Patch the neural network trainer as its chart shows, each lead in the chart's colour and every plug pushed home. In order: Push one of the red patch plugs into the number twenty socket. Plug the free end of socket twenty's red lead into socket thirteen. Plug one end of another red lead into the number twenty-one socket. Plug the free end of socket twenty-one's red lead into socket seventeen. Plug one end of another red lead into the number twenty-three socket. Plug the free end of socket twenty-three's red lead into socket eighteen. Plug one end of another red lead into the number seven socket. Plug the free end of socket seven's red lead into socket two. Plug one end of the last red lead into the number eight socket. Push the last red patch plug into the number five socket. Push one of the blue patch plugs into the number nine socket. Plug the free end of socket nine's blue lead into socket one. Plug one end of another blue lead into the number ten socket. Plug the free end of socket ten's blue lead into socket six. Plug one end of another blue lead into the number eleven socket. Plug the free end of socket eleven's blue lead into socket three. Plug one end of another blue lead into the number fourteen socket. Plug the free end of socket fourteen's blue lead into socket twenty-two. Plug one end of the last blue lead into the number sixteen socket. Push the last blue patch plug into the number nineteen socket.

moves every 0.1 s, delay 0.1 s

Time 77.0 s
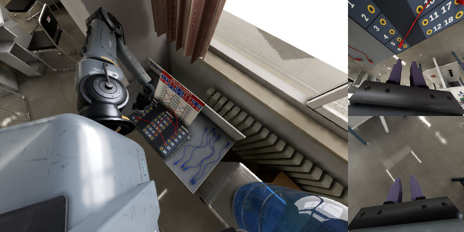C568 R389732214449586491472493596024e480649169 L431693329456590498491493401024e435573370 E574569

L484534508505521499500
L489526506503511499500
L494515505502504500500
L498507503
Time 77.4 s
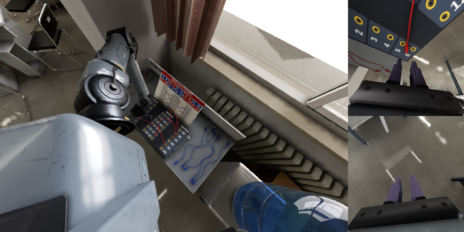C568 R389732214449586491472493596024e480649169 L424708332459589518459500409024e444586369 E574569

hold
hold
hold
L500504500501498504500
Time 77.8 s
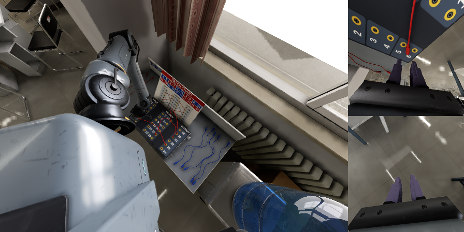C568 R389732214449586491472493596024e480649169 L423710333459589520458500409024e445588369 E574569

L500509500503497509500
L501513499505495514500
L501515499506493517500
L501516500507492518500
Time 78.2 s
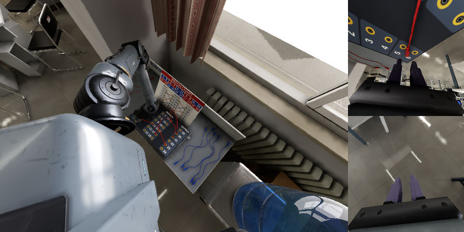C568 R389732214449586491472493596024e480649169 L423714333444580521463499407024e454597366 E574569

L501514500507493517500
L501510499505496512500
L500507499502498506500
L500506500
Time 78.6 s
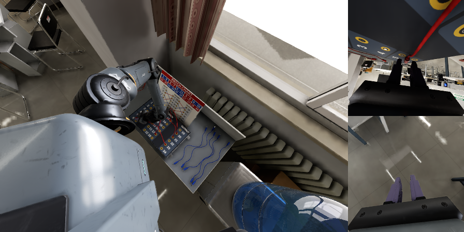C568 R389732214449586491472493596024e480649169 L423719333427565522472500404024e466612357 E574569

L500505501500500500476
hold
hold
hold
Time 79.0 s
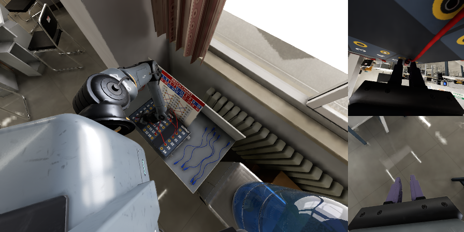C568 R389732214449586491472493596024e480649169 L424721333427564521472500404013e467614355 E574569

hold
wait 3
L500495499
L501487498
L504478498496500497500
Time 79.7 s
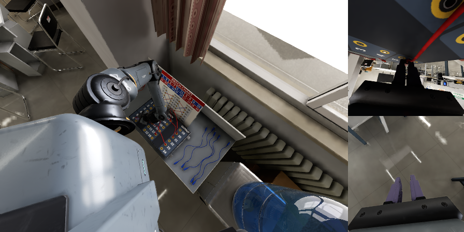C568 R389732214449586491472493596024e480649169 L423720333427564521472500404010e467613356 E574569

L508471496491501493500
L511468494485501489500
L515468491479501485500
L516471490475501483500
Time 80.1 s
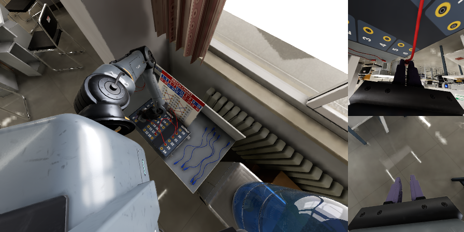C568 R389732214449586491472493596024e480649169 L427708331434574513470490405010e459599365 E574569

L516475489473501483500
L518478489472501483500
L519479489471501482500
L519480488471500481500
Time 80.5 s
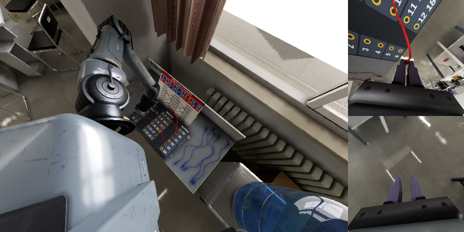C568 R389732214449586491472493596024e480649169 L434696326455587482463463415010e437575370 E574569

L519481487472500481500
L519483487472500482500
L519484487472500482500
L520484485472499482500
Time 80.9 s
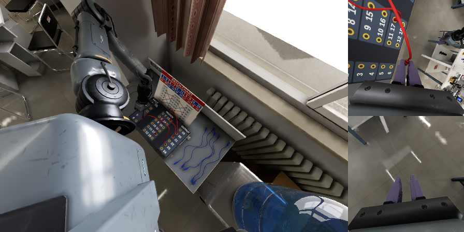C568 R389732214449586491472493596024e480649169 L443688320478581445448443436010e426564368 E574569

L520485483473498482500
L520486481473497482500
L521487480474495482500
L521489479477492483500
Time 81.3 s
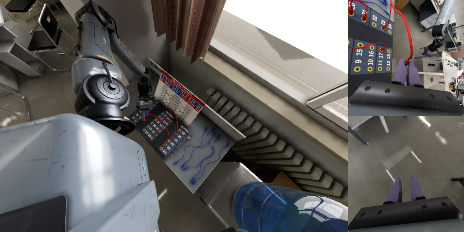C568 R389732214449586491472493596024e480649169 L451681313499554416433437461010e429567369 E574569

L518492479481490484500
L514495481486488487500
L511497483491487490500
L509500484497486492500
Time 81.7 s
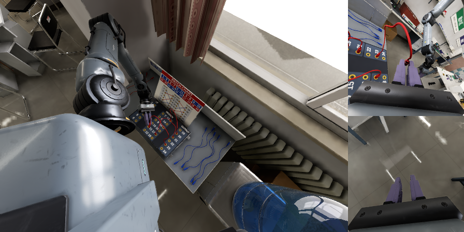C568 R389732214449586491472493596024e480649169 L459678304521525406423445468010e434575369 E574569

L507504484503484494500
L504511484510481496500
L501517486517479498500
L497521490522480500500
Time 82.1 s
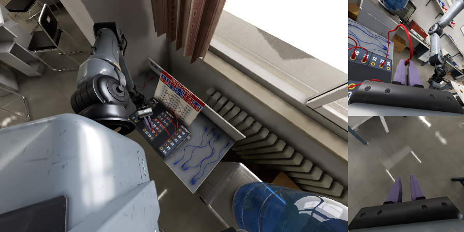C568 R389732214449586491472493596024e480649169 L462680297545525414427455449010e433581368 E574569

L494523494526483502500
L490525497528488505500
L487527499528492507500
L487533500527495510500
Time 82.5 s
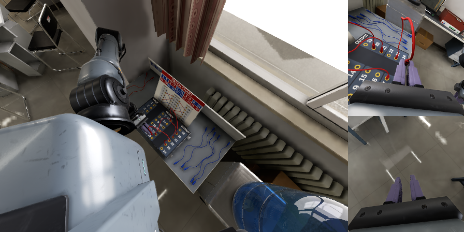C568 R389732214449586491472493596024e480649169 L460690294562553442444479420010e431585367 E574569

L487538499524497511500
L493540498514499507500
L499538498
L502528500
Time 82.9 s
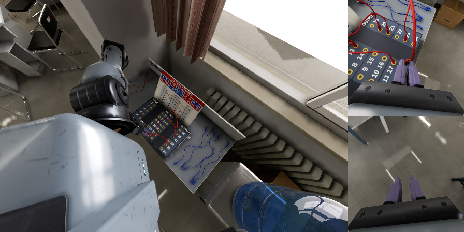C568 R389732214449586491472493596024e480649169 L455706293556576467449500414010e432597363 E574569

L501517500
L500508500
hold
hold
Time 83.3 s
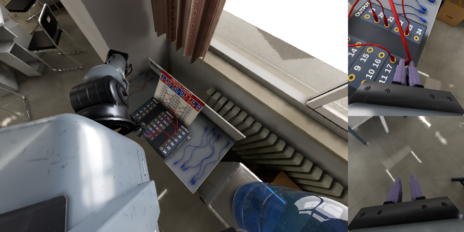C568 R389732214449586491472493596024e480649169 L455714293556576467449500414010e433604360 E574569

hold
L500502501
L500504501
L500505500
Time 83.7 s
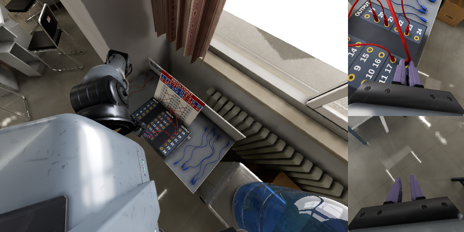C568 R389732214449586491472493596024e480649169 L455715293556576467449500414010e433604360 E574569

L500505500
L500504500
L500504500
L500504500
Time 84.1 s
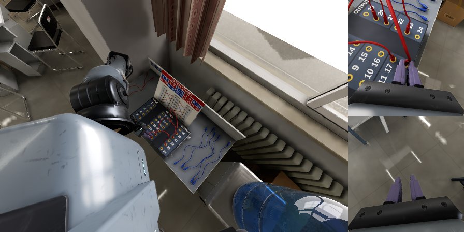C568 R389732214449586491472493596024e480649169 L455717293556576467449500414010e434606359 E574569

L500503500
hold
L500502500
hold
hold
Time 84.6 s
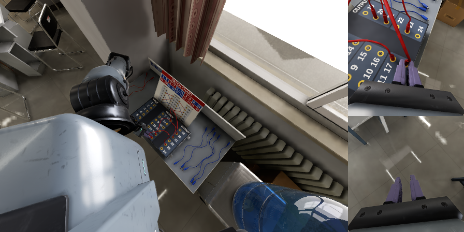C568 R389732214449586491472493596024e480649169 L455718293556576467449500414010e434607359 E574569

L500507500501500501500
L500512501502500502500
L499513501502499503500
L499515501
